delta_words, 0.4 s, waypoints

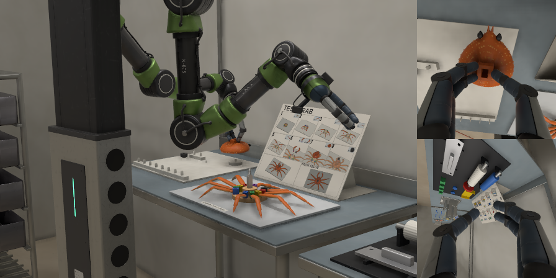R 347 239 1473, 68 70 -21, 26 3 97, 25, tips 0 -21 145, 12 20 147, -12 21 147. L 99 437 2360, 1 100 6, 61 4 -79, 21, tips 0 16 144, 12 -22 146, -12 -22 147. Base. Camera 1436, 0 18 98, 100 2 0

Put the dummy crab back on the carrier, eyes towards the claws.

R near 1t500500499i500500500m500500500 L right 4 up 58 near 87 tipaway 12 cw 1 tipright 22 close 15t500470483i500527489m500528488 B500500500
